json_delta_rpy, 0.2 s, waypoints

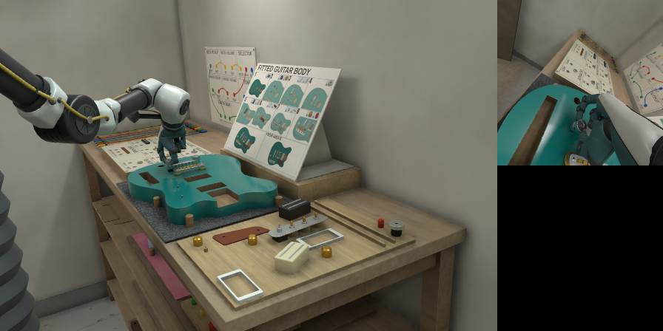R 638 -142 909, 1 0 -100, 76 65 1, 4, tips 9 34 107, 26 60 108, 7 45 69, -10 42 62, -22 41 56. Base. Camera -400 -835 1272, 88 38 -30, 38 -92 -7

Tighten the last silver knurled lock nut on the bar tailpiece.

{"arm": {"position": {"x": 0.0, "y": 0.4, "z": -0.3}, "grip": 0.00, "thumb": {"thumb_x": 8.0, "thumb_y": 3.0, "thumb_z": -3.0}, "index": {"index_x": -5.0, "index_y": -3.0, "index_z": -3.0}, "middle": {"middle_x": 0.0, "middle_y": 0.0, "middle_z": 0.1}, "ring": {"ring_x": 0.0, "ring_y": 0.0, "ring_z": -0.4}, "little": {"little_x": 0.2, "little_y": 0.0, "little_z": 0.1}}}
